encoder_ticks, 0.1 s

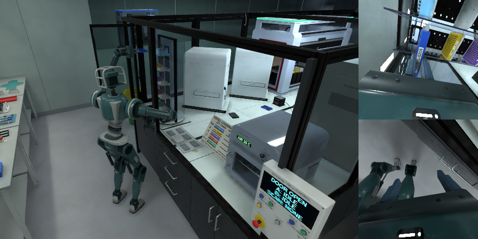R joints 69 60 -107 138 -124 76 66, 252 -200 71, -1 0 -100, 31 -95 -1, 94. L joints 112 24 -40 82 60 -71 116, 526 87 811, 86 -51 0, 0 1 -100, 13. Torso joints 454. Base. Camera -1261 -1384 1254, 77 43 -48, 49 -87 0
2833,2726,834,3622,642,2912,2804,94,3327,2322,1589,2985,2729,1243,3369,13,454,0,0,2048

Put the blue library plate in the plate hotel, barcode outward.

2833,2727,834,3623,642,2912,2805,94,3331,2261,1568,2904,2693,1290,3353,7,454,0,0,2048
